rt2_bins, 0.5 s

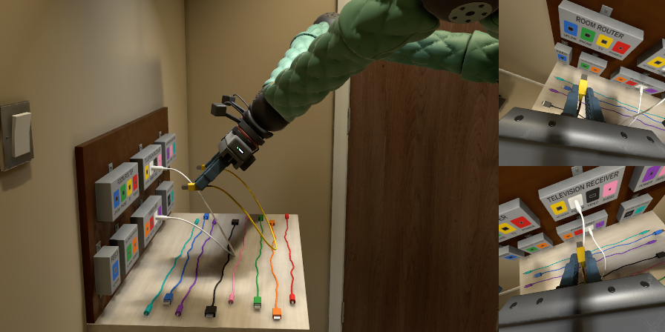R 897 -15 1042, 70 -12 -71, -17 -99 1, 14. L 900 166 1041, 70 10 -71, 13 -99 0, 14. Base. Camera 758 1258 1300, 4 -98 -20, -100 -4 0

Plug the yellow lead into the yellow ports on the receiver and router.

0 190 138 122 129 128 153 254 189 119 122 129 127 102 254 128 128 128
